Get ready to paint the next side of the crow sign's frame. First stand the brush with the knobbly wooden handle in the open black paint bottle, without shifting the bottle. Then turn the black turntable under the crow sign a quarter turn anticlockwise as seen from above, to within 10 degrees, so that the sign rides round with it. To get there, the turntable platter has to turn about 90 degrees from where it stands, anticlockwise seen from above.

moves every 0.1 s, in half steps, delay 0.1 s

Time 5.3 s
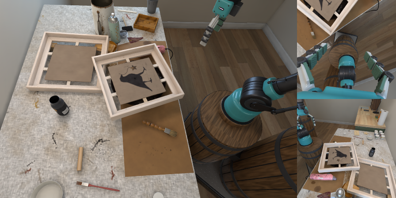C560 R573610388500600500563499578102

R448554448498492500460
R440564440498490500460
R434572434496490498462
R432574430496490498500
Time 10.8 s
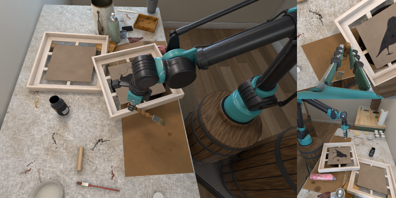C560 R495656332483598509538498592016

R402422513517502539500
R400424515517502539500
R398426515519502541500
R394430513519502543500
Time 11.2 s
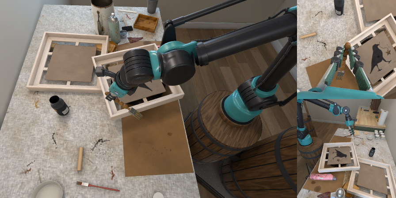C560 R473640335458588521540498591016

R392436513519502545500
R390442515519502545500
R388452515521502545500
R384462516521502547500
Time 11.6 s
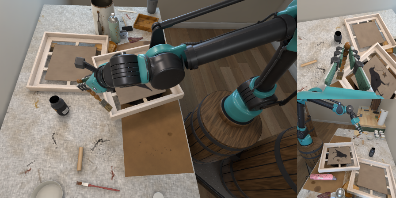C560 R447627339431564534543498590016

R382474516521502547500
R386486516521502547500
R396498513519502543500
R410504513517502537500
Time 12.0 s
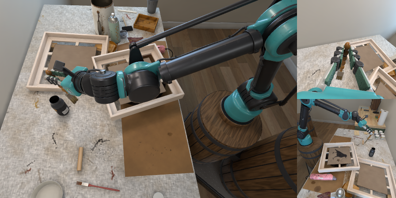C560 R425623341417536542545499589016

R426508512515502532500
R444508508511502524500
R470504505506500514500
R492500502
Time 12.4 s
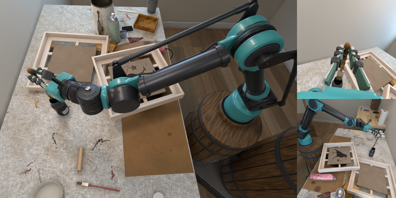C560 R409626343412514546547500588016

hold
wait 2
R504502500
R506512498
R504524498
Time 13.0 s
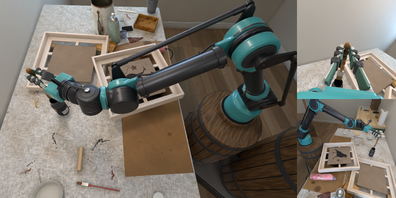C560 R409626343412514546546500589016

R504534498
R504546500
R504556500
R504566500
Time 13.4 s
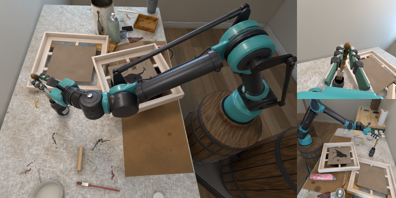C560 R410634343412514546546500589016

R504572500
R504572500
R502568500
R502556500
